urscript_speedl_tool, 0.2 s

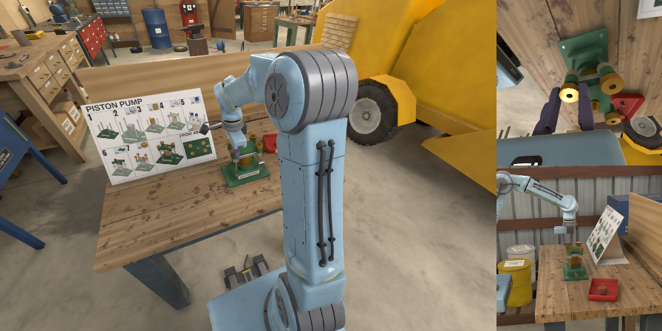R -50 421 532, 0 100 0, -34 0 94, 26. Base. Camera 573, 0 69 73, 100 0 0

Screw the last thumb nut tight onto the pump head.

speedl(in_tool([-0.025, -0.005, 0.005, 0.01, 0.00, 2.07]), a=5)
rq_move(193)
set_base([0.000, 0.000, 0.00])
